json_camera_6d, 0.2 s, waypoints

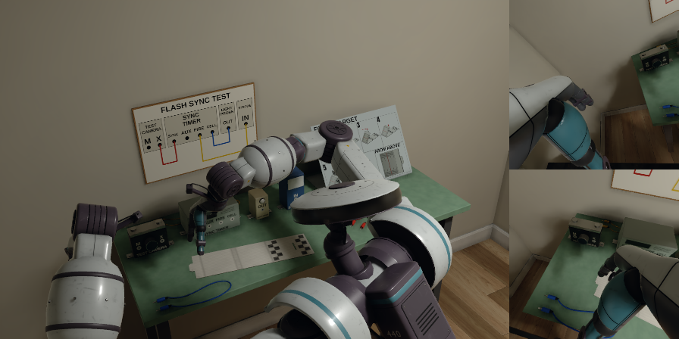R -183 229 1585, -18 98 9, -33 -14 93, 85, tips 21 -14 152, 21 129 153, 9 54 93. L -390 260 1261, 6 86 50, 72 31 -62, 119, tips 22 14 152, 30 -130 154, 6 -130 154. Base. Camera 1162, -6 -86 -50
{"right": {"position": [-0.183, 0.229, 1.585], "rotation": [-0.926, -0.137, -0.352, -0.333, -0.141, 0.932], "gripper": 0.085, "thumb": [0.021, -0.014, 0.152], "index": [0.021, 0.129, 0.153], "middle": [0.009, 0.054, 0.093]}, "left": {"position": [-0.390, 0.260, 1.261], "rotation": [0.690, -0.397, 0.606, 0.722, 0.312, -0.617], "gripper": 0.119, "thumb": [0.022, 0.014, 0.152], "index": [0.030, -0.130, 0.154], "middle": [0.006, -0.130, 0.154]}, "base": [0.000, 0.000, 0.000]}

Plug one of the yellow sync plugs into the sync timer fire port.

{"right": {"position": [-0.178, 0.197, 1.608], "rotation": [-0.916, 0.014, -0.401, -0.379, -0.357, 0.854], "gripper": 0.086, "thumb": [0.021, -0.014, 0.152], "index": [0.021, 0.129, 0.153], "middle": [0.009, 0.055, 0.094]}, "left": {"position": [-0.389, 0.260, 1.261], "rotation": [0.690, -0.397, 0.605, 0.722, 0.313, -0.617], "gripper": 0.119, "thumb": [0.022, 0.014, 0.152], "index": [0.030, -0.130, 0.154], "middle": [0.006, -0.130, 0.154]}, "base": [0.000, 0.000, 0.000]}
